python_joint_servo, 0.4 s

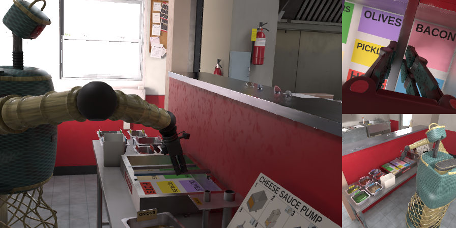R joints 107 31 69 110 84 54 64, 737 38 123, 29 27 -92, 33 -93 -17, 19. Torso joints 580. Camera 825 -1534 630, -9 98 -17, 99 9 4
arm.servo_j([1.861, 0.544, 1.196, 1.926, 1.474, 0.946, 1.115])
arm.gripper.move(0.019)
torso.move(0.580)

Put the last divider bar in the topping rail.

arm.servo_j([1.851, 0.539, 1.188, 1.924, 1.458, 0.937, 1.128])
arm.gripper.move(0.000)
